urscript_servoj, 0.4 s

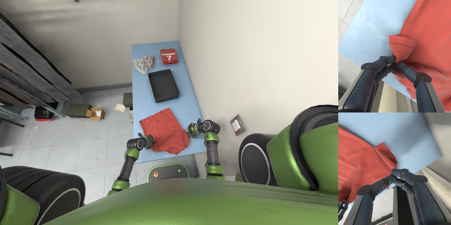R joints 12 -24 115 -142 78 -74, 341 -208 960, 0 0 -100, -53 -85 0, 0, tips 0 -4 141, 12 2 145, -12 2 145. L joints -16 -22 100 30 -47 130, 334 103 877, 0 0 -100, 62 -78 0, 0, tips 0 8 145, 12 -5 147, -12 -5 147. Torso joints 832. Base. Head -8 62. Camera 95 -9 1818, 46 -7 -88, -14 -99 0
servoj([0.2122, -0.4105, 1.9995, -2.4722, 1.3642, -1.2942]) # right
rq_move(255) # right
set_thumb([0.000, -0.004, 0.141]) # right
set_index([0.012, 0.002, 0.145]) # right
set_middle([-0.012, 0.002, 0.145]) # right
servoj([-0.2864, -0.3888, 1.7379, 0.5316, -0.8186, 2.2676]) # left
rq_move(255) # left
set_thumb([0.000, 0.008, 0.145]) # left
set_index([0.012, -0.005, 0.147]) # left
set_middle([-0.012, -0.005, 0.147]) # left
set_torso([0.832])
set_base([0.000, 0.000, 0.0000])
set_head([-0.1415, 1.0826])

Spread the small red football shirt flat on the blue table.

set_thumb([0.000, -0.001, 0.141]) # right
set_index([0.012, -0.002, 0.143]) # right
set_middle([-0.012, -0.002, 0.143]) # right
servoj([-0.2151, -0.3426, 1.6198, 0.6321, -0.8277, 2.0733]) # left
set_thumb([0.000, -0.022, 0.126]) # left
set_index([0.012, 0.019, 0.133]) # left
set_middle([-0.012, 0.018, 0.133]) # left
